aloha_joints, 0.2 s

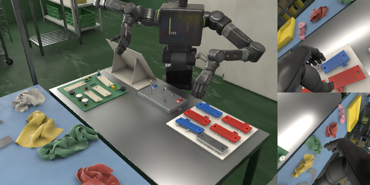R joints 141 62 -124 127 74 -79 -2, 417 -333 403, 26 -72 -64, 70 60 -39, 96, tips 15 -12 123, 21 106 124, 4 106 125, -13 107 122, -28 104 102. L joints 57 48 -61 108 56 -66 25, 489 162 191, -1 0 -100, -87 50 1, 61, tips 15 -9 124, 21 -85 126, 4 -85 125, -12 -86 122, -27 -87 109. Torso joints 381. Base. Camera 1779 129 968, -83 -20 -52, -23 97 -2
[0.993, 0.836, -1.061, 1.885, 0.973, -1.147, 0.434, 0.64, 0.015, -0.009, 0.124, 0.021, -0.085, 0.126, 0.004, -0.085, 0.125, -0.012, -0.086, 0.122, -0.027, -0.087, 0.109, 2.460, 1.085, -2.165, 2.220, 1.286, -1.381, -0.035, 1.00, 0.015, -0.012, 0.123, 0.021, 0.106, 0.124, 0.004, 0.106, 0.125, -0.013, 0.107, 0.122, -0.028, 0.104, 0.102, 0.381, 0.000, 0.000, 0.000]

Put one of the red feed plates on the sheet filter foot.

[0.915, 0.827, -1.124, 1.831, 0.924, -1.008, 0.365, 0.64, 0.015, -0.009, 0.124, 0.021, -0.085, 0.126, 0.004, -0.085, 0.125, -0.012, -0.085, 0.122, -0.027, -0.088, 0.109, 2.460, 1.085, -2.165, 2.221, 1.284, -1.380, -0.034, 1.00, 0.015, -0.012, 0.123, 0.021, 0.106, 0.124, 0.004, 0.106, 0.125, -0.013, 0.107, 0.122, -0.028, 0.104, 0.102, 0.382, 0.000, 0.000, 0.000]
